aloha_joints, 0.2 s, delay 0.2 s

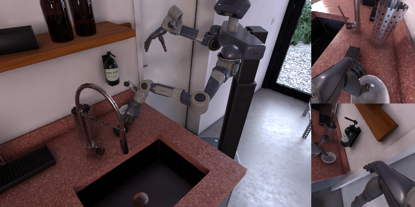R joints -2 112 -64 72 66 -110 66, 490 63 1263, 0 0 -100, 100 0 0, 96, tips 15 -12 123, 21 106 124, 4 106 125, -13 107 122, -28 104 102. L joints 49 73 -80 72 47 -69 116, 662 332 959, 46 -42 -78, -24 -91 35, 32, tips 15 -23 124, 21 -70 125, 4 -70 125, -12 -71 122, -28 -73 109. Torso joints 602. Camera 418 1282 1705, 5 -82 -57, -100 -5 -2
[0.860, 1.266, -1.400, 1.258, 0.814, -1.209, 2.021, 0.33, 0.015, -0.023, 0.124, 0.021, -0.070, 0.125, 0.004, -0.070, 0.125, -0.012, -0.071, 0.122, -0.028, -0.073, 0.109, -0.040, 1.954, -1.123, 1.258, 1.152, -1.916, 1.158, 1.00, 0.015, -0.012, 0.123, 0.021, 0.106, 0.124, 0.004, 0.106, 0.125, -0.013, 0.107, 0.122, -0.028, 0.104, 0.102, 0.602]

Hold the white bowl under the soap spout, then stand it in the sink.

[0.858, 1.265, -1.400, 1.255, 0.813, -1.208, 2.021, 0.24, 0.015, -0.028, 0.124, 0.021, -0.067, 0.125, 0.004, -0.066, 0.125, -0.012, -0.066, 0.122, -0.028, -0.068, 0.109, -0.040, 1.954, -1.123, 1.258, 1.152, -1.915, 1.158, 1.00, 0.015, -0.012, 0.123, 0.021, 0.106, 0.124, 0.004, 0.106, 0.125, -0.013, 0.107, 0.122, -0.028, 0.104, 0.102, 0.602]
